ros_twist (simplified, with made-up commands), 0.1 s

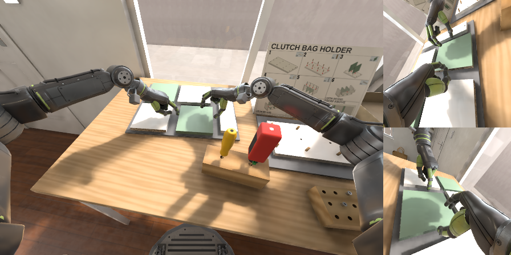R 572 -77 56, 3 37 -93, 64 71 30, 56, tips 15 11 124, 24 82 125, 6 82 125, -10 40 67, -22 39 60. L 551 125 41, 0 1 -100, -43 90 1, 0, tips 33 -78 95, 30 -111 119, 5 -40 64, -10 -37 59, -22 -37 55. Base. Head 0 47. Camera 103 0 454, 68 0 -74, 0 -100 0

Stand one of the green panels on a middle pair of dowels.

right_twist: {linear: {x: 0.000, y: -0.011, z: -0.045}, angular: {x: 0.00, y: 0.00, z: 0.00}}
right_gripper: {position: 0.056}
right_thumb: {thumb_x: -0.001, thumb_y: 0.011, thumb_z: 0.000}
right_index: {index_x: 0.000, index_y: 0.000, index_z: 0.000}
right_middle: {middle_x: 0.000, middle_y: 0.000, middle_z: 0.000}
right_ring: {ring_x: 0.000, ring_y: 0.000, ring_z: 0.000}
right_little: {little_x: 0.000, little_y: 0.000, little_z: 0.000}
left_twist: {linear: {x: 0.000, y: 0.006, z: -0.031}, angular: {x: 0.00, y: 0.00, z: 0.00}}
left_gripper: {position: 0.000}
left_thumb: {thumb_x: 0.000, thumb_y: 0.000, thumb_z: 0.000}
left_index: {index_x: 0.001, index_y: 0.013, index_z: 0.006}
left_middle: {middle_x: 0.000, middle_y: 0.000, middle_z: 0.000}
left_ring: {ring_x: 0.000, ring_y: 0.000, ring_z: 0.000}
left_little: {little_x: 0.000, little_y: 0.000, little_z: 0.000}
cmd_vel: {linear: {x: 0.000, y: 0.000}, angular: {z: 0.00}}
head: {pan: 0.00, tilt: 0.00}
